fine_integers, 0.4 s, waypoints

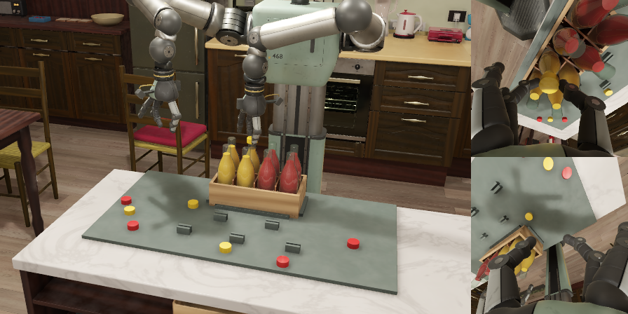R 478 -340 269, 0 0 -100, -52 -85 0, 44, tips 0 -32 145, 23 102 129, 0 31 147, -23 101 131. L 382 -86 219, -1 -1 -100, 88 47 -1, 26, tips 0 22 144, 23 -78 145, 0 -21 146, -23 -78 145. Base. Camera 1870 228 824, -89 -22 -41, -25 97 1
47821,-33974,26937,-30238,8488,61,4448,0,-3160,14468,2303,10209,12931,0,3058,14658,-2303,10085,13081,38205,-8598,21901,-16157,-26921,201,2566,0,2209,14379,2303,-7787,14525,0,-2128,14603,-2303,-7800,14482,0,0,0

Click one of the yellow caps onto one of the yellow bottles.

47836,-33979,26927,-30246,8491,58,4500,0,-3204,14475,2303,10176,12995,0,3059,14655,-2303,10283,12889,38205,-8546,21433,-16156,-26920,196,2744,0,2322,14384,2303,-7750,14542,0,-2252,14618,-2303,-7763,14498,12,-6,-1
